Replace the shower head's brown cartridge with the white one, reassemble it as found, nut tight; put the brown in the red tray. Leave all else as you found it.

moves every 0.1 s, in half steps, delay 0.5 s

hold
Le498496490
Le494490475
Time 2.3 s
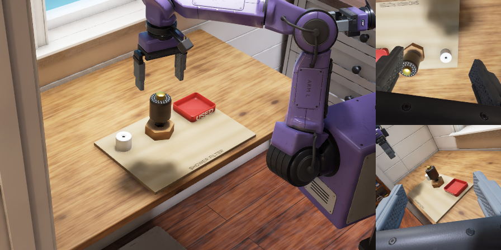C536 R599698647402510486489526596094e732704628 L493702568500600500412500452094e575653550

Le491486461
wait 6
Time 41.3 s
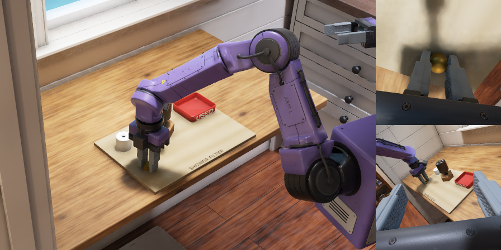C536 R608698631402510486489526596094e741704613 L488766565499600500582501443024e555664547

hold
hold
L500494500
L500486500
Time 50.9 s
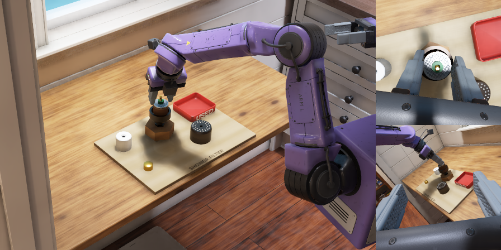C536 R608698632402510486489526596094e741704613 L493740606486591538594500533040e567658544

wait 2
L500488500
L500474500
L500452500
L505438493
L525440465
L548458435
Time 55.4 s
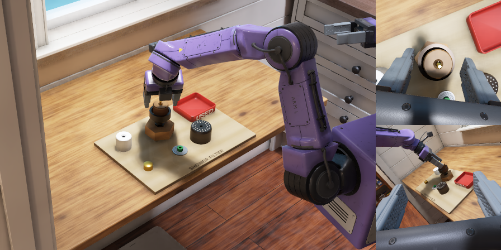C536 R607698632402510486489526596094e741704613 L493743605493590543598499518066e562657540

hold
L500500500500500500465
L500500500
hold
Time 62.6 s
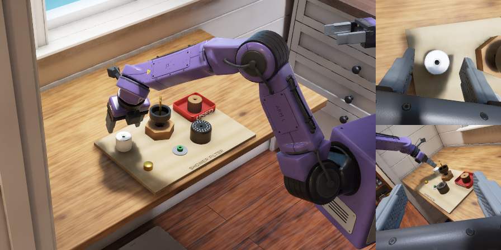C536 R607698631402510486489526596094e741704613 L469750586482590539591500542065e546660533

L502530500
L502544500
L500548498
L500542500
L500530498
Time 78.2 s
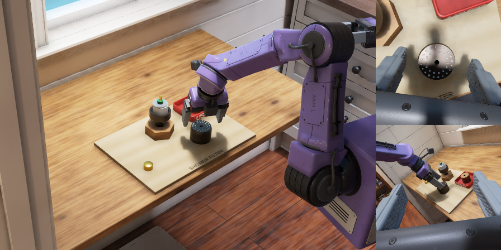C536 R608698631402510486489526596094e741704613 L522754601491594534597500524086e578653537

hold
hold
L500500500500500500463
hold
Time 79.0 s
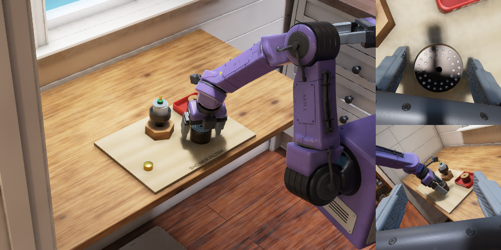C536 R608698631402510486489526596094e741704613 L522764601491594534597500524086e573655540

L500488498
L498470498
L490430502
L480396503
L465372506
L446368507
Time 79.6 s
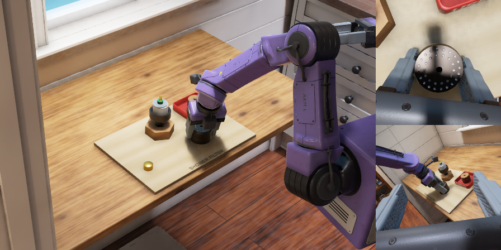C536 R608698631402510486489526596094e741704613 L522764601491594534597500524059e573655540

L427374510
L411386513
L395410514
L387436515
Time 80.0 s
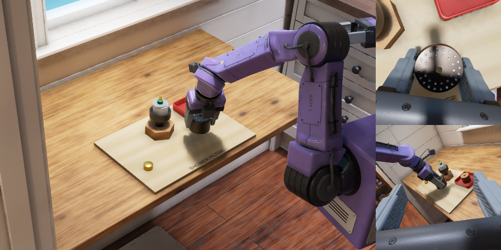C536 R608698631402510486489526596094e741704613 L520749601491593534597500524059e578653536

L407484512
L439520508
L472532505
L492520503
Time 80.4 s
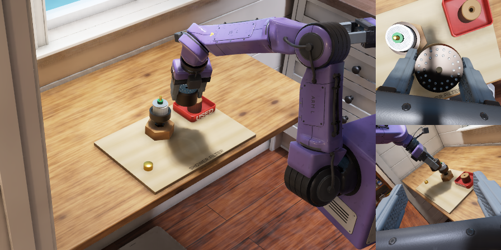C536 R608698631402510486489526596094e741704613 L508731603492594534597500524059e576652535

hold
L502502500
hold
hold
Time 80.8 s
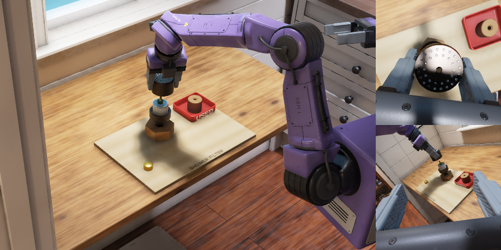C536 R607698632402510486489526596094e741704613 L493729605492594534597500524059e563656538

L500510500
L500522500
L500538500
L498546500
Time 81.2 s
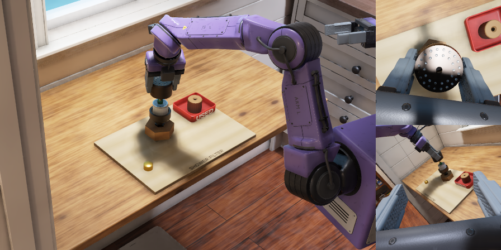C536 R608698631402510486489526596094e741704613 L493730605491594534597500524059e563656538

L500548500
L500544498
L500536498
L500532498
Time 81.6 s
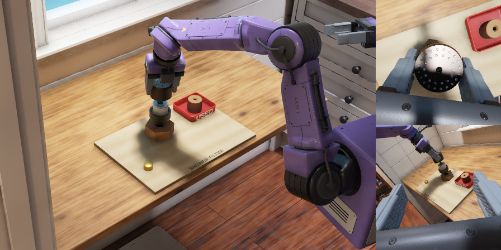C536 R608698631402510486489526596094e741704613 L493732605491594534597500524059e563656539

L502526500
L500522500
hold
L500506500
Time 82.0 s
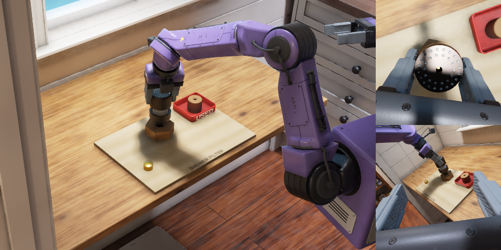C536 R607698632402510486489526596094e741704613 L493740605491594534597500524059e561657540

hold
hold
L500504500500500500518
hold
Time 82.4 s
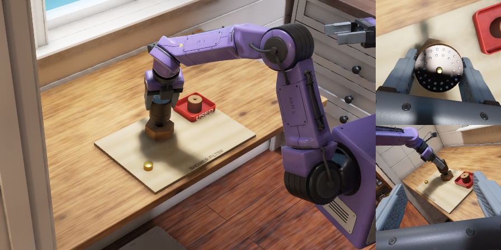C536 R607698632402510486489526596094e741704613 L493745605491594534597500524059e560658541

hold
hold
L500496500
L500486500
L500474500
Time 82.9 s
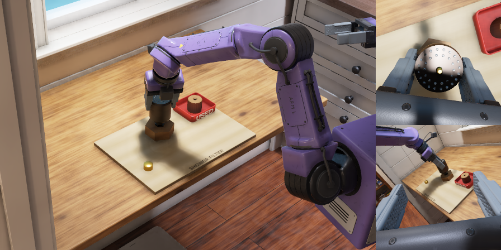C536 R608698631402510486489526596094e741704613 L493745605491594534597500524068e560658541

L500452500
L501434492498502500493
L495428458490512502500
L488438419480522501493
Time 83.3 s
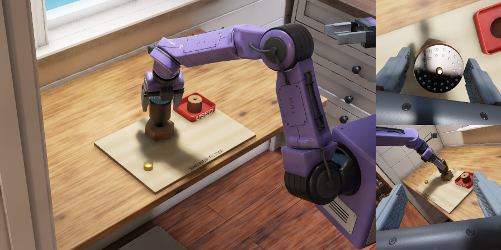C536 R608698631402510486489526596094e741704613 L493745605491593534597500524077e560659542

L482472381474532502500
L479508364472536501493
L480546361472538501500
L482572369469538499493
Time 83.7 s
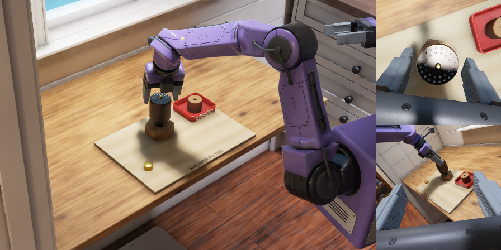C536 R607698632402510486489526596094e741704613 L493737605491594534597501523070e561657540

L485598389469538499500
L488612409471538497497
L494610438475532496500
L496590464481526497500
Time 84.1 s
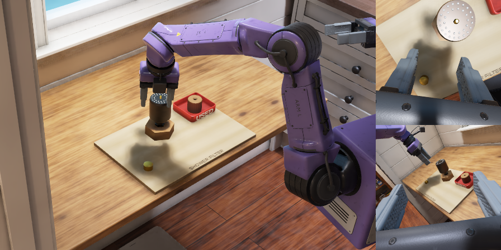C536 R608698631402510486489526596094e741704613 L490733586495597522600504506056e562654533

L499556484487516498500
hold
L502508500
hold
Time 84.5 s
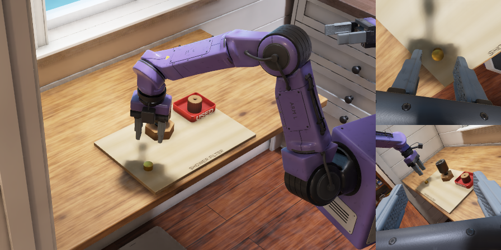C536 R608698631402510486489526596094e741704613 L488748568498600507599503484046e557655531

L500500500
hold
L500508500
L500522500
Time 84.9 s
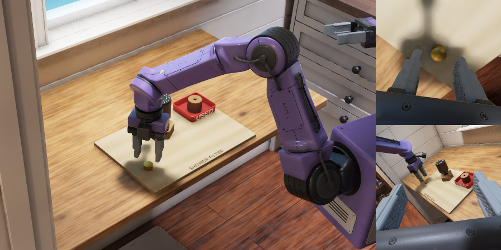C536 R607698632402510486489526596094e741704613 L487758565500600500597500474046e552658535

L500534500
L500538498
L500534498
L500526498
L500518500
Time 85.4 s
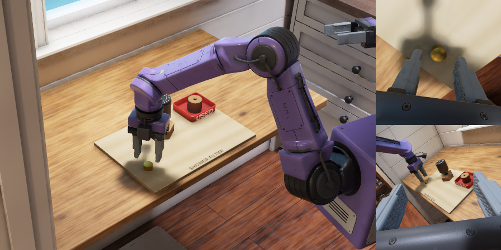C536 R608698631402510486489526596094e741704613 L487758565500600500597500474046e552658535

hold
hold
hold
L500500500500498500467
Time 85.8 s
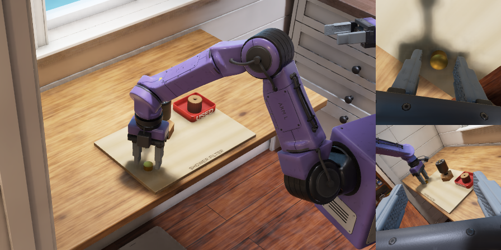C536 R607698632402510486489526596094e741704613 L487764565500600500597500474046e550660537

hold
hold
hold
hold
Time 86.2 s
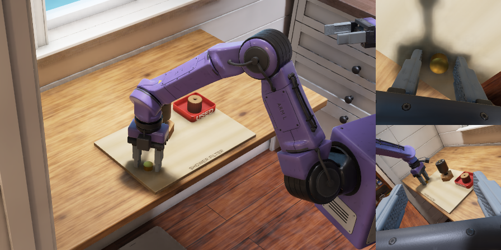C536 R607698631402510486489526596094e741704613 L487766565500600500597500474046e549661537

hold
L500488498
L500470502500498500500
L502432512500484500500
L505398530500468500500
L509380555500456500500
L514382581500452500500
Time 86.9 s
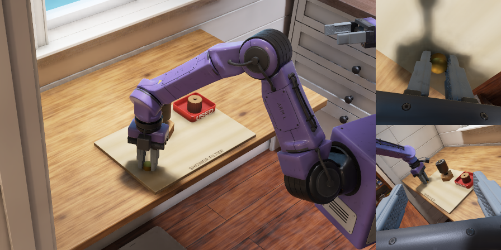C536 R608698631402510486489526596094e741704613 L487766565500600500597500475023e549661537

L516398603500452500500
L518414617500450500500
L518432627500450500500
L518446629500450500500
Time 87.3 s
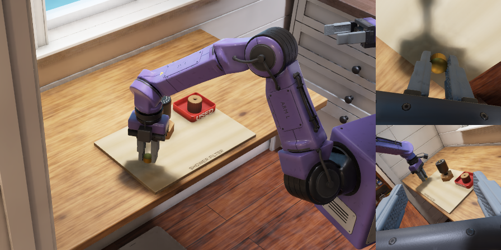C536 R607698631402510486489526596094e741704613 L487757567500600500598500482023e553659537

L515468613500458500500e503548566
L513488587502466500500e523562585
L509500553e531554572
L507502527e524534545
